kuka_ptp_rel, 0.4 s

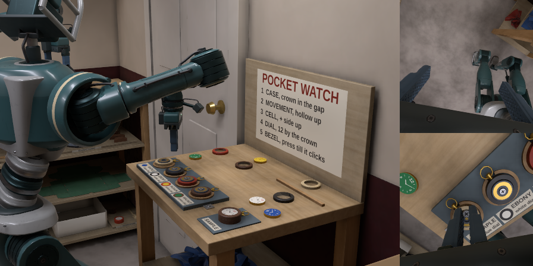R joints 111 32 -114 110 -77 73 -60, 414 -112 77, 0 -1 -100, -74 -67 0, 10. L joints 13 116 23 125 -48 102 -138, 264 323 289, 0 0 -100, 0 -100 0, 110. Torso joints 367. Base. Camera -551 -1231 564, 67 69 -29, 72 -70 -1

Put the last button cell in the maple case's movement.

R: PTP_REL {A1 -0.57, A2 -2.58, A3 0.62, A4 0.12, A5 -0.18, A6 -0.46, A7 2.76}
R: GRIP(0.2)
L: PTP_REL {A1 0.01, A2 -0.05, A3 -0.04, A4 -0.01, A5 -0.04, A6 0.02, A7 -0.02}
